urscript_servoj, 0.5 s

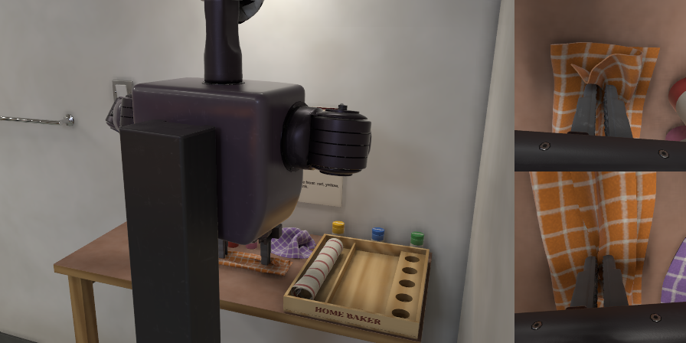R joints 81 -18 -119 59 -63 6 70, 431 130 18, 0 -1 -100, 98 18 0, 5. L joints 78 56 -111 103 -61 -13 55, 407 267 15, 0 0 -100, 98 18 0, 8. Torso joints 831. Base. Camera -709 -536 672, 82 50 -28, 52 -85 0
servoj([1.4168, -0.3202, -2.0776, 1.0219, -1.1058, 0.0978, 1.2238]) # right
rq_move(242) # right
servoj([1.3683, 0.9769, -1.9425, 1.8022, -1.0616, -0.2290, 0.9633]) # left
rq_move(237) # left
set_torso([0.831])
set_base([0.000, 0.000, 0.0000])

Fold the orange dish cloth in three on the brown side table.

servoj([1.4124, -0.3242, -2.0811, 1.0143, -1.1045, 0.0992, 1.2217]) # right
rq_move(249) # right
servoj([1.3659, 0.9751, -1.9424, 1.7960, -1.0579, -0.2268, 0.9585]) # left
rq_move(255) # left
set_base([0.000, 0.000, 0.0003])
